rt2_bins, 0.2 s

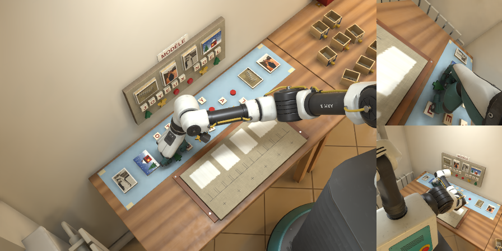R 483 -461 -2, -9 -3 -99, 93 35 -10, 25, tips 16 19 106, 17 74 107, 6 44 74, -10 40 66, -22 39 60. Base. Camera 547 135 1298, -10 -47 -88, -93 35 -8

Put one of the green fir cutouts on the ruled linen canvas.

0 128 128 125 128 128 128 188 128 128 128 128 128 128 128 128 128 128 128 128 128 128 128 128 128 128
